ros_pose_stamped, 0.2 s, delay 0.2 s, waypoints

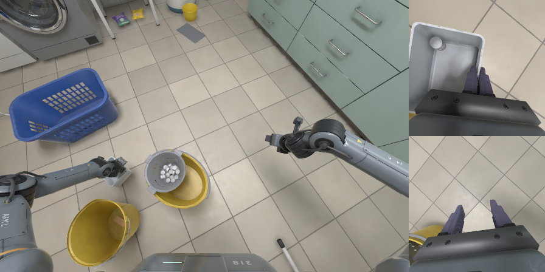R 448 -330 448, 42 -8 -91, -20 -98 0, 60. L 386 528 165, 28 33 -90, 78 -63 1, 8. Base. Head 0 69. Camera 216 0 1095, 36 0 -93, 0 -100 0
right_pose: {position: {x: 0.4484, y: -0.3295, z: 0.4480}, orientation: {x: 0.971, y: -0.098, z: 0.216, w: 0.021}}
right_gripper: {position: 0.0599}
left_pose: {position: {x: 0.3862, y: 0.5276, z: 0.1645}, orientation: {x: -0.879, y: -0.422, z: -0.204, w: 0.091}}
left_gripper: {position: 0.0076}
base: {forward: 0.0000, left: 0.0000, turn_left: 0.000}
head: {pan: 0.001, tilt: 1.201}

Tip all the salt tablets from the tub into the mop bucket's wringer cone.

right_pose: {position: {x: 0.4483, y: -0.3290, z: 0.4483}, orientation: {x: 0.971, y: -0.095, z: 0.217, w: 0.022}}
right_gripper: {position: 0.0589}
left_pose: {position: {x: 0.3862, y: 0.5276, z: 0.0845}, orientation: {x: -0.874, y: -0.437, z: -0.197, w: 0.078}}
left_gripper: {position: 0.0002}
base: {forward: -0.0002, left: 0.0008, turn_left: 0.001}
head: {pan: 0.001, tilt: 1.200}
